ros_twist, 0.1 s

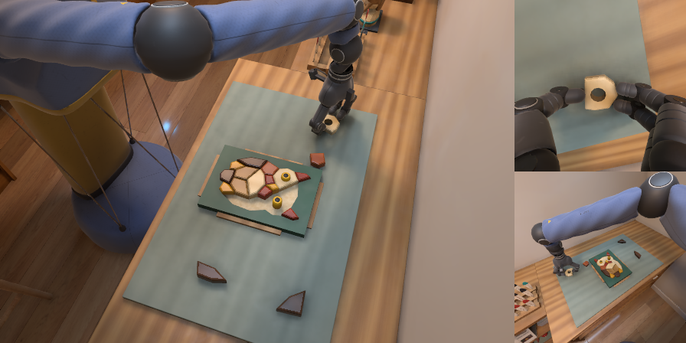R 807 188 25, 0 0 -100, 24 97 0, 45, tips 0 -35 159, 15 33 160, -15 33 160. Base. Camera 980 -578 893, -26 49 -83, 88 47 0

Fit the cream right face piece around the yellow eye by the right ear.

twist: {linear: {x: 0.000, y: 0.000, z: 0.000}, angular: {x: 0.00, y: 0.00, z: 0.00}}
gripper: {position: 0.028}
thumb: {thumb_x: 0.000, thumb_y: 0.045, thumb_z: -0.016}
index: {index_x: 0.000, index_y: -0.023, index_z: -0.016}
middle: {middle_x: 0.000, middle_y: -0.029, middle_z: -0.017}
cmd_vel: {linear: {x: 0.000, y: 0.000}, angular: {z: 0.00}}
